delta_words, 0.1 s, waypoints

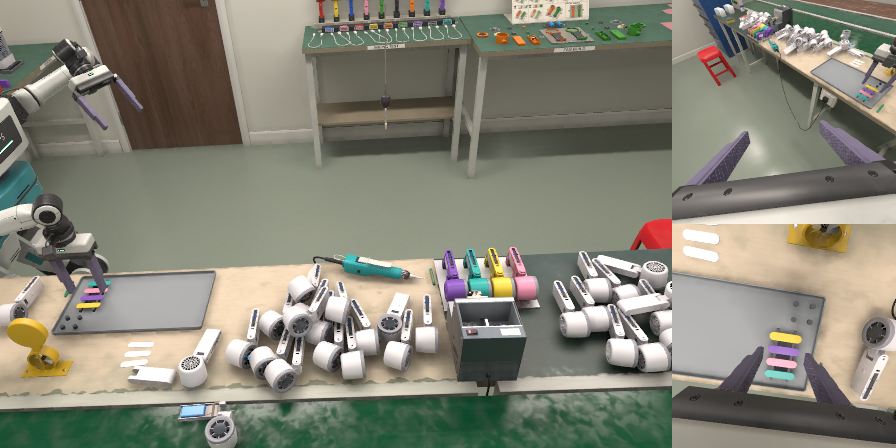R -729 947 1004, 0 100 0, -100 0 0, 74. L -730 707 1532, 59 71 -39, -54 0 -84, 128. Base. Camera 1752, -4 61 79, 100 6 0

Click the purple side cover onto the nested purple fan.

R down 15 tipaway 0 L left 1 tipaway 0 B500500500
